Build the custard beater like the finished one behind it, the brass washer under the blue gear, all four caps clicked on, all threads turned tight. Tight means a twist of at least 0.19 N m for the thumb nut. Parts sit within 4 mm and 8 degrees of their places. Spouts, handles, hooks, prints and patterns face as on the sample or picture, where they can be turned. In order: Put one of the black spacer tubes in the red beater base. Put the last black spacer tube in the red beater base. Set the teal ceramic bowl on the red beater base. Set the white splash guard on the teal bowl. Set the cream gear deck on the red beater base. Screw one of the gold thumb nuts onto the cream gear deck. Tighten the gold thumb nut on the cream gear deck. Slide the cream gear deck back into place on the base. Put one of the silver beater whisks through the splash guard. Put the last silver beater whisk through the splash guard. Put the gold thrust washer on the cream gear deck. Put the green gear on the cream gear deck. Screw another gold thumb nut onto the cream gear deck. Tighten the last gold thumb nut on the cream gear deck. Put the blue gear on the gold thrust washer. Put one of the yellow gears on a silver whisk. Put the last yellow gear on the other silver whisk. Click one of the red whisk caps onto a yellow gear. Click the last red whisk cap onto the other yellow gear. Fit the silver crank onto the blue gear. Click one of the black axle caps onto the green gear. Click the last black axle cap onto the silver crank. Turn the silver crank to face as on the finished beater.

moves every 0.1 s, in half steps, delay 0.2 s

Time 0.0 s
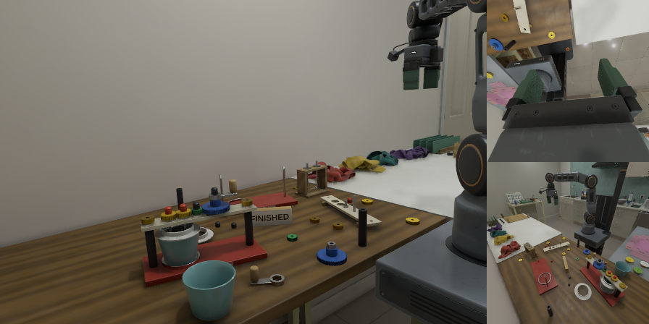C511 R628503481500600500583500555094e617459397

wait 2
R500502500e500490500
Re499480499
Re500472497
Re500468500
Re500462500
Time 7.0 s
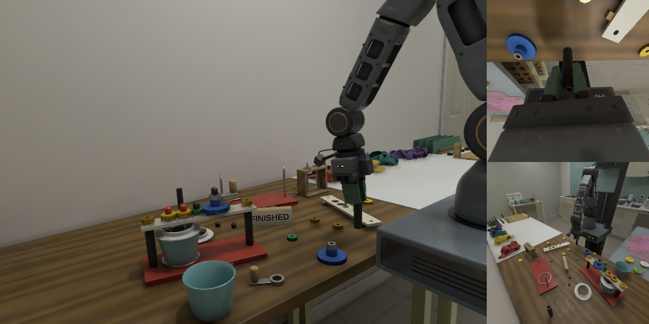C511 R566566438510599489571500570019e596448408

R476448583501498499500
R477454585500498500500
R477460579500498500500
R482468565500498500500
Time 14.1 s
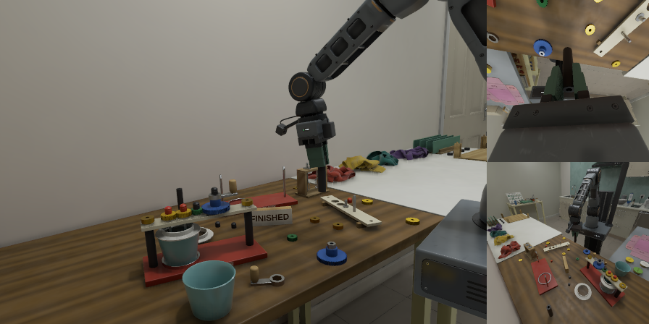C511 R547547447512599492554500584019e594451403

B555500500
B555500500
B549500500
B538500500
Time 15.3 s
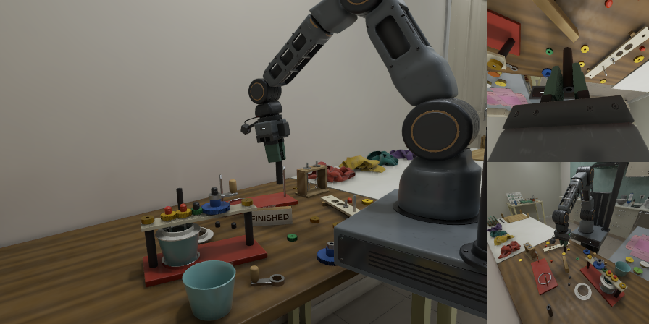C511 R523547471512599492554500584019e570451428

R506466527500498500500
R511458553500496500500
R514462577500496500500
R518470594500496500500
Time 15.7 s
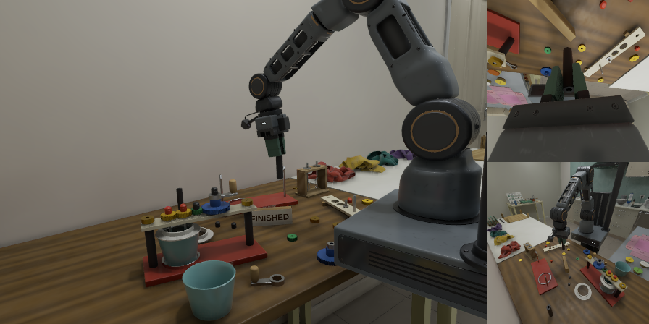C511 R524542475512599492553500584019e571451428

R519480598500494500500
R521488599500494500500
R519494601501494499500
R519502601503494500500
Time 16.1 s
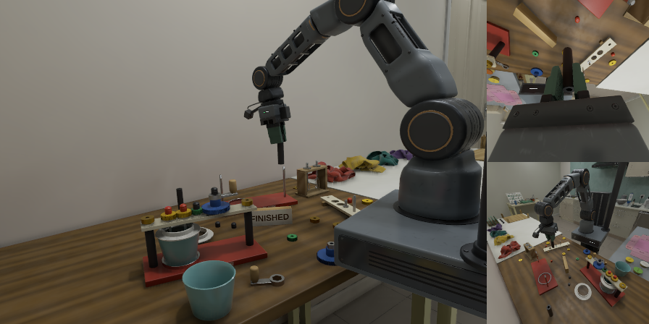C511 R527537495512599491550501586019e570455436

R519510598
R517520588500496500500
R515530573500496500500
R509536546
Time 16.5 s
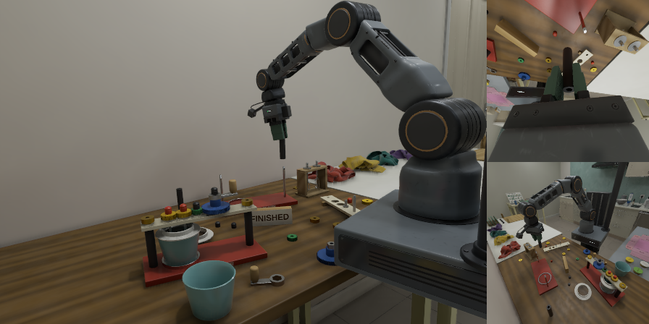C511 R531538515513599492547501588019e568463448

R504536520503498500500
R499522504
hold
R500500500
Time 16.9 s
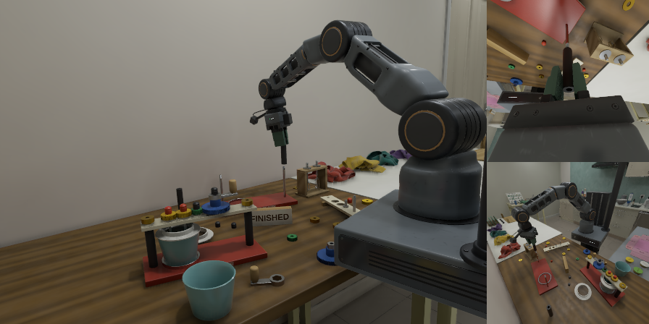C511 R533545524513599493545500589019e567471456

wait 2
R500504500
R499506501
R499510501
R500512500
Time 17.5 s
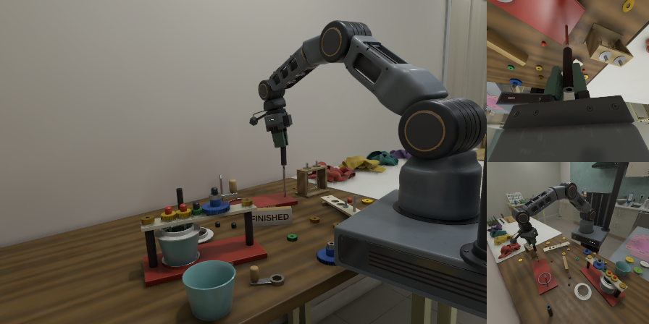C511 R532545524513599493545500589019e566471457

R500512500
R500508500
hold
hold
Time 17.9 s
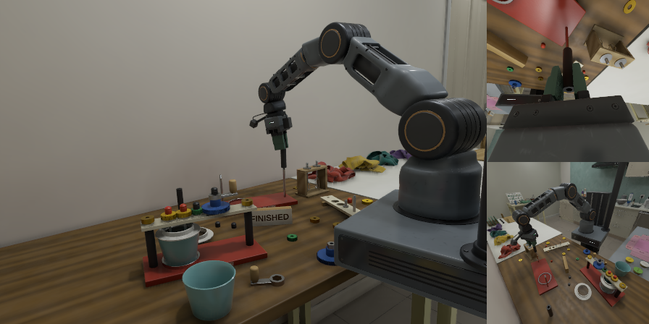C511 R532547524513599493545500589019e566472457

hold
R500518500
R500538500
R500552500
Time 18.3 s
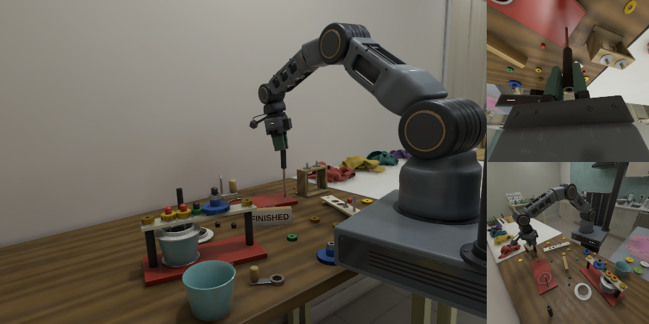C511 R532548524513599493545500589019e566472457

R500556500
R500558500
R500560500
R500558500
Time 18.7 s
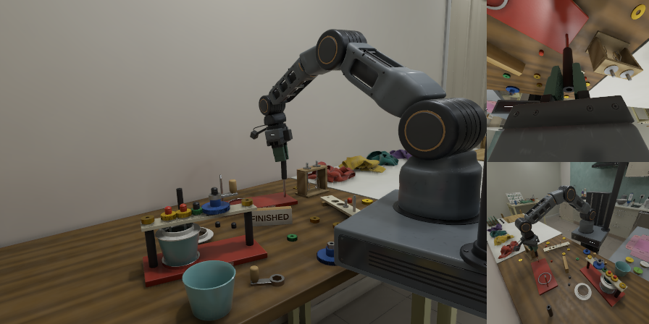C511 R532559524513599493545500589019e565475459

R499556499
R499546499
R500534500
R500516500
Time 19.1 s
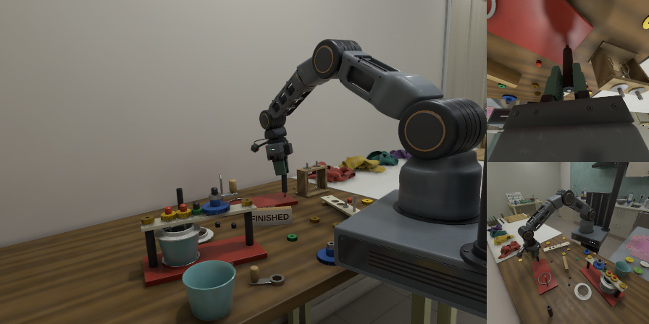C511 R532571524513599493545500589019e563481462

hold
hold
R500500500500500500510
R500500500500500500509
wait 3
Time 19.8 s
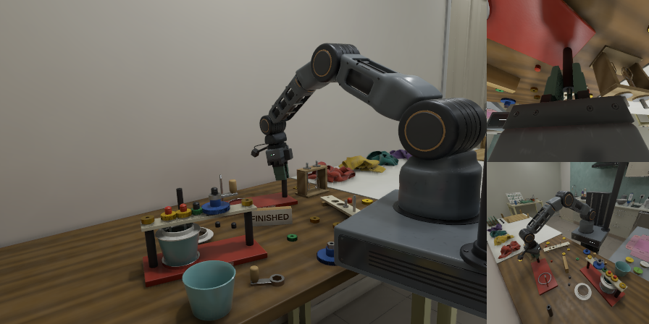C511 R532574524513599493545500589019e563483463

hold
R500496500
R500476500
R500450500
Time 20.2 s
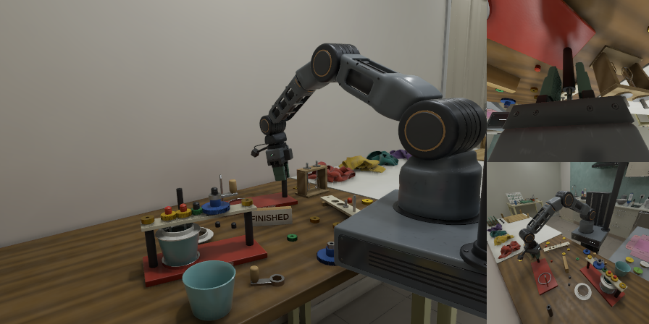C511 R532575524513599493545500589028e562483463

R499426499
R489416498500500503508
R457426491503500508500
R424444483506500514500
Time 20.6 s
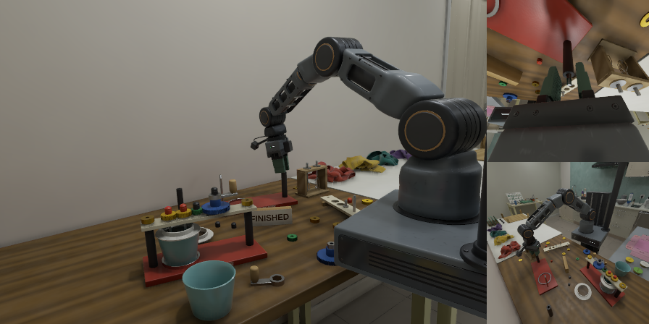C511 R532565524513599493545500589028e564478461

R401464478509500519500
R391476477511498521500
R390486476511498521500
R387492476511500524500
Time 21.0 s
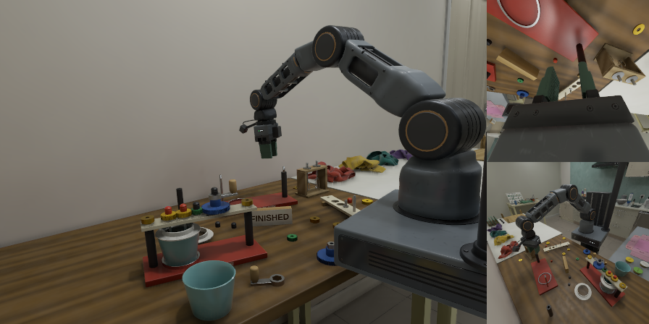C511 R518553521504600498545500589036e561474456

R387496476511500524500
R387500476511500524500
R387504476511500524500
R387508476512500522500
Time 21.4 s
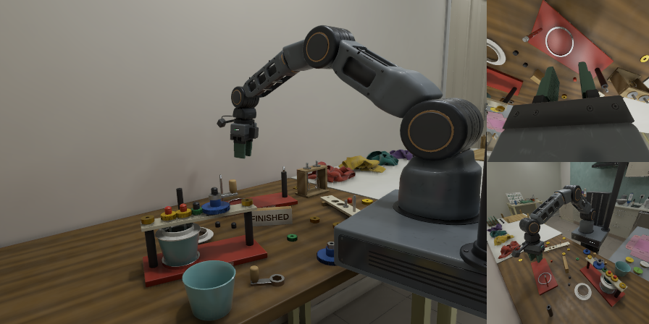C511 R495550515488599506545500589036e555475452

R390510476512500522500
R388516475511500524500
R390522476511498524500
R394528477511498521500
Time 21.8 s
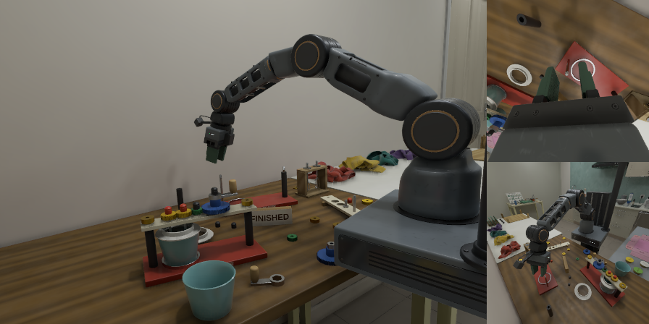C511 R471552510473595514545500590036e546481449

R404538481509500519500
R418546483509500517500
R450548490506500511500
R479542497503500506500
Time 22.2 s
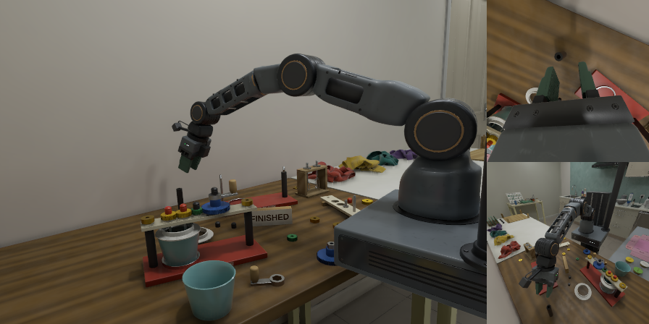C511 R449557504459589520544501590036e537492447

R496526502
hold
hold
hold
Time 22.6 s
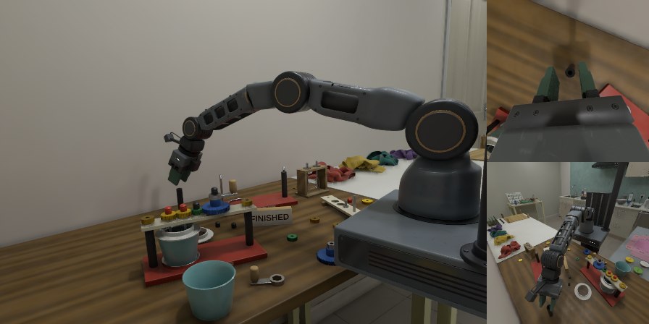C511 R443566503454586522544500590036e534500446

hold
hold
R501516501
R500530503
R500542503
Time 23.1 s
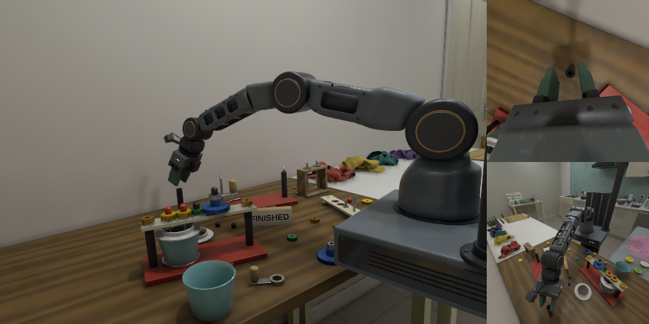C511 R443566503454586522544500590036e534500446

R501540501
R503536500
R500526500
R500516500
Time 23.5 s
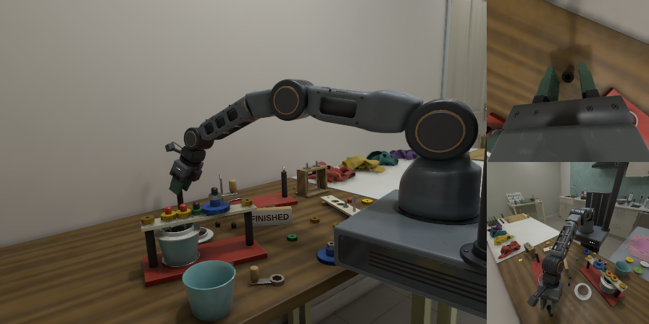C511 R443574503454586522544500590036e533504447

hold
hold
R500498500501500501477
hold
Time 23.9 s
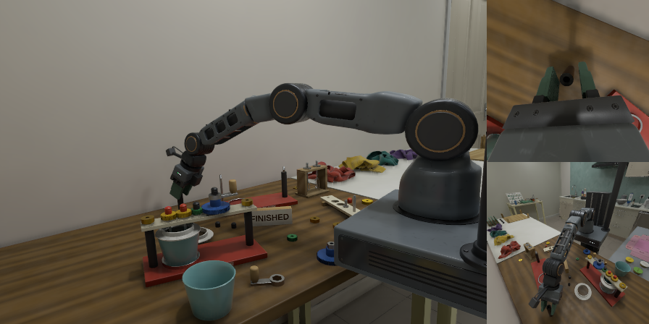C511 R443577503454586522544500590036e532506447

R500498500500500500500
R500500500
hold
hold
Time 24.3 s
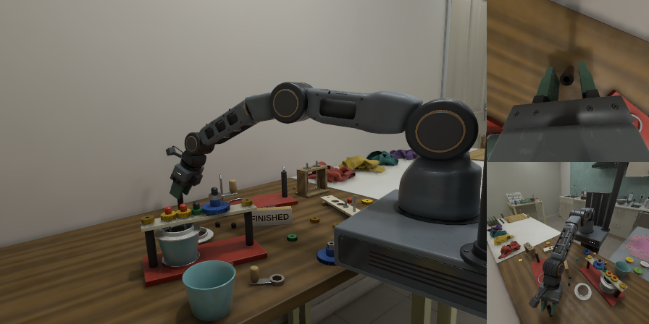C511 R443577503454586523544500590031e532506447

hold
hold
R500500500500500500494
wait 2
R506478500
R516452501
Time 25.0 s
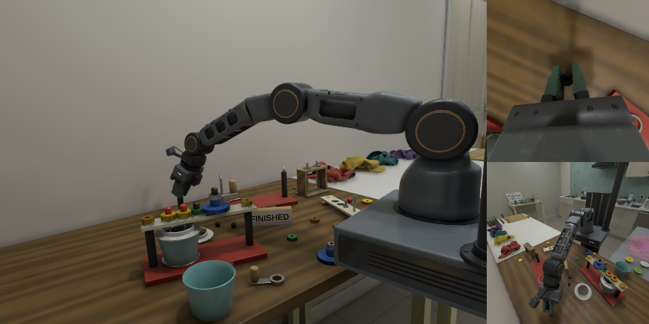C511 R443577503454586522544500590018e532506447

R536428502
R555420504
R568418505500502500500
R575420506
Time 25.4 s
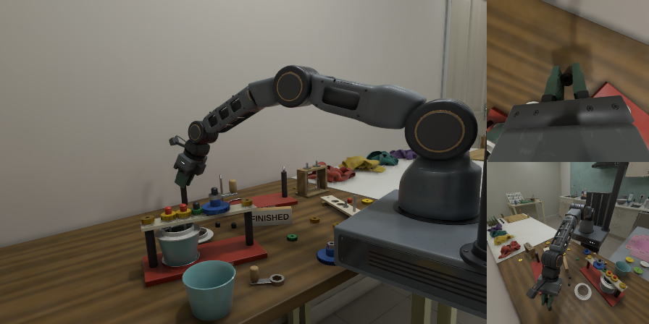C511 R448566503454586523544500590018e535496447

R578424506
R581426506
R581434506
R575450506
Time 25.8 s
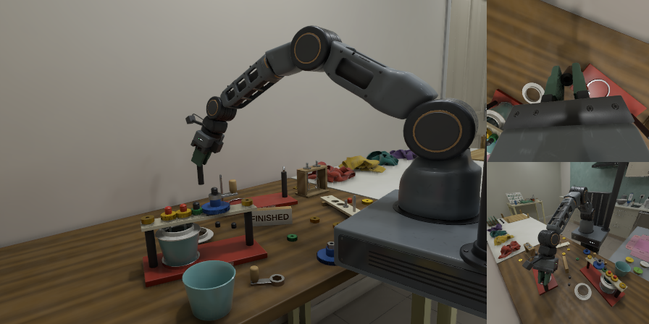C511 R463549505454585523545500589018e546476444

R553482504
R530508503
R511514502499502499500
hold
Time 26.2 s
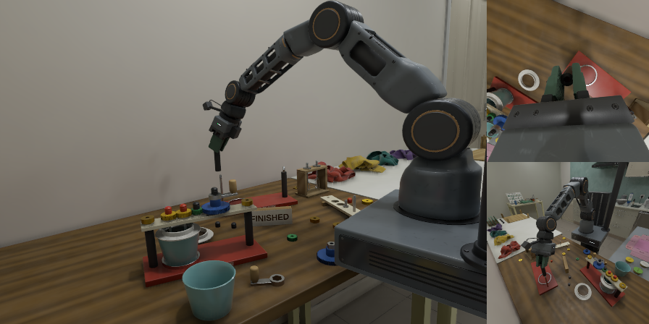C511 R477542506454586523545500589018e556465441

hold
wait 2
R500504500
R500510500
R500512500
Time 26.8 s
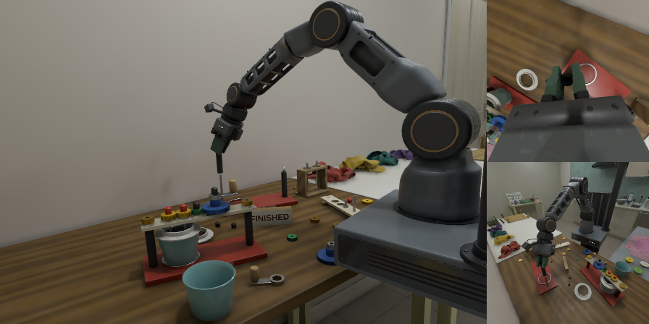C511 R478543506454586523546500589018e557465442

R500512500
R501512499
R501508499501500499500
hold
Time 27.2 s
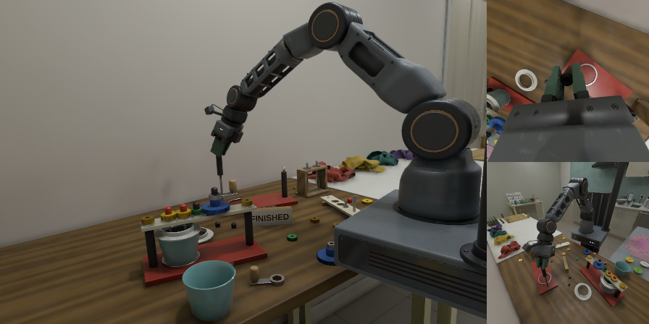C511 R477545506454586523546500589018e556466442

hold
R500518500
R500538500
R500554500
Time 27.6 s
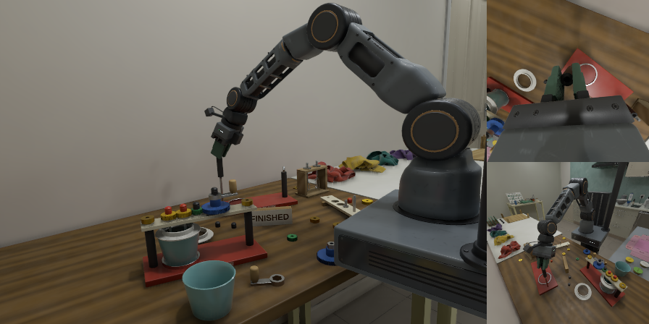C511 R478546506455586524546500589018e556466442

R499558501
R500558500
R500560500
R500558500
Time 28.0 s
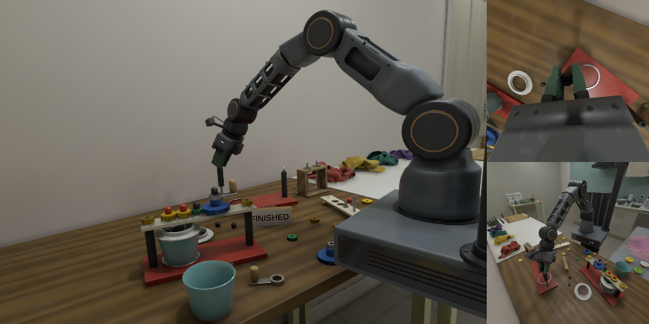C511 R478556506455586524546500589018e553469444

R501556499
R501546499
R500534500
R500518500
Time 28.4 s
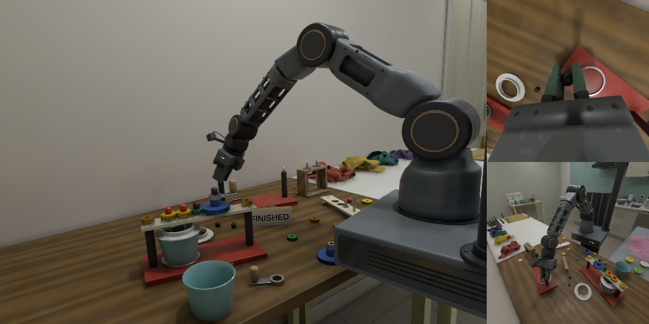C511 R478568506455586524546499589018e550475447

hold
hold
R500500500500500500510
hold
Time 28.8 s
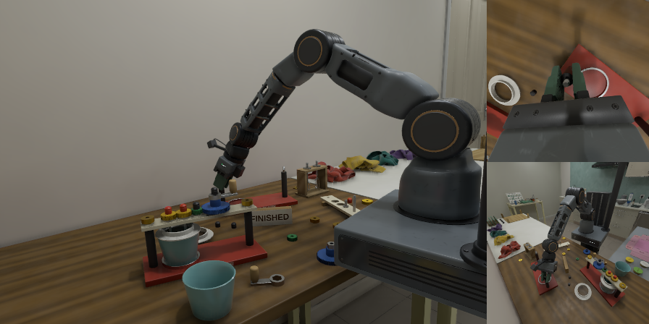C511 R478573506455586524546499589018e549477449

hold
hold
hold
hold
R500496500
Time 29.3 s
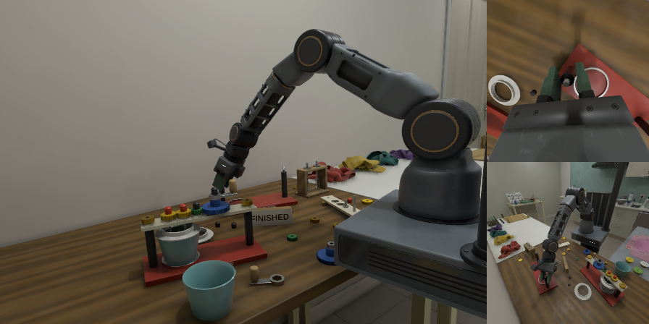C511 R478573506455586524546499589028e549477449

R500474500
R500448500
R501420496
R501410484499500499506
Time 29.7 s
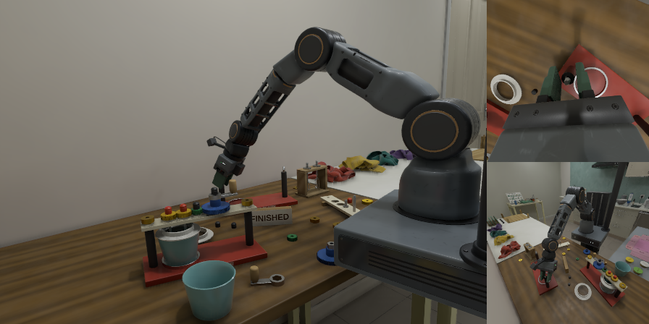C511 R477569506455586524546499589028e549476448

R499416453497500494500
R497434422498500490500
R498454398498500487500
R499468391498502487500
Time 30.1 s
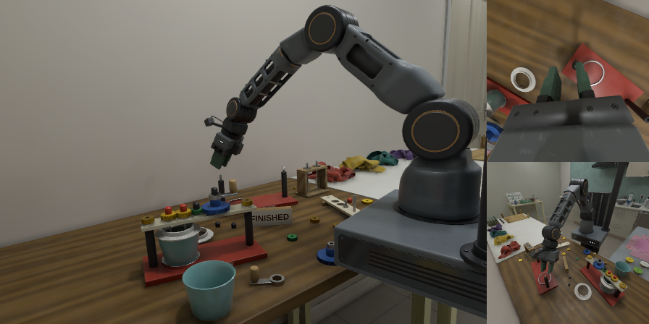C511 R478552499457587523546499589028e554467442

R499478388496502486500
R498484385496502486500
R497490384496502486500
R498494383496500486500
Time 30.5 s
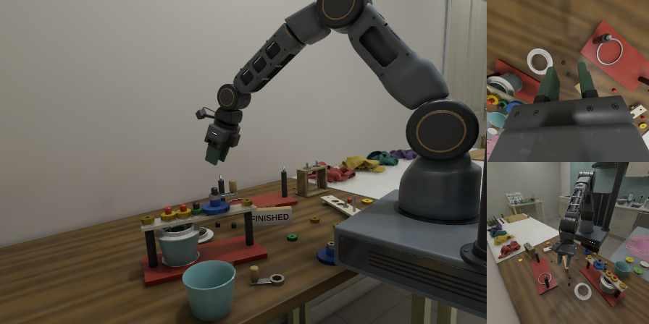C511 R478545477465591522546496588034e558458429

R497496384496500486500
R498500385496502486500
R497504384496502486500
R497506384496500486500
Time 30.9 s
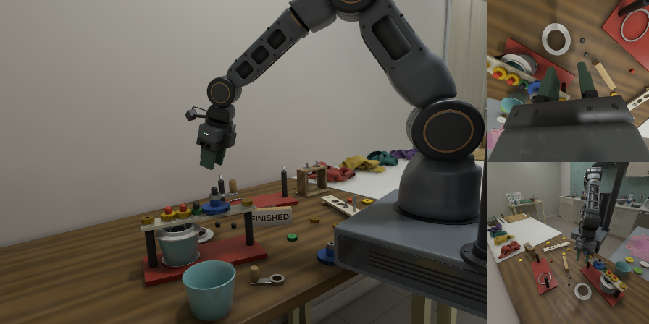C511 R478544452475594521547493588034e559454419

R497508384496500486500
R498512385496502486500
R497516384496502486500
R498518385496502486500
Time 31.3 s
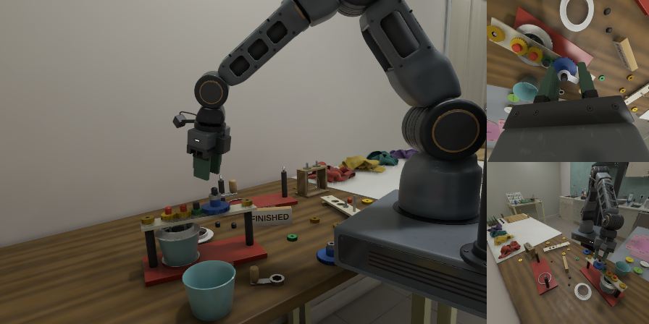C511 R478545428485597520547489588034e558453410

R498522385495500488500
R497526387495500488500
R499532388496502486500
R497538390498502487500
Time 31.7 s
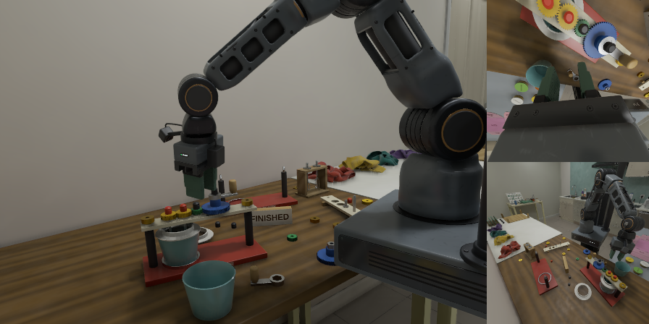C511 R478549404494598518546487588034e554456402

R499546394497502489500
R498556401497500489500
R497568419497500489500
R498576439
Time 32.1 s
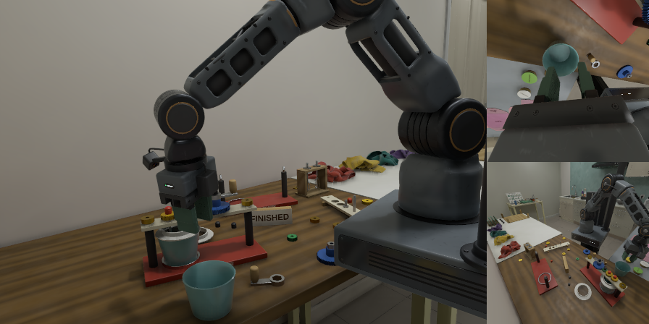C511 R478558381504598517546483587034e546462392

R501568466497502497500
R502552486499500499500
R499526499
R499508501
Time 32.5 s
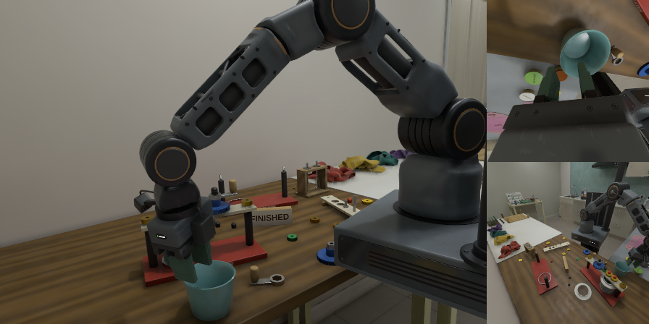C511 R478572370508598516546482587034e539472385

hold
R501500501
R500504500
R500520500
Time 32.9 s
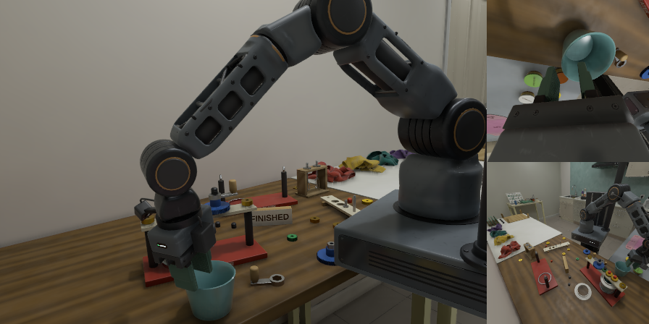C511 R478574370508598516546482587034e537473384

R500538500
R501544501
R500536500
R500520500
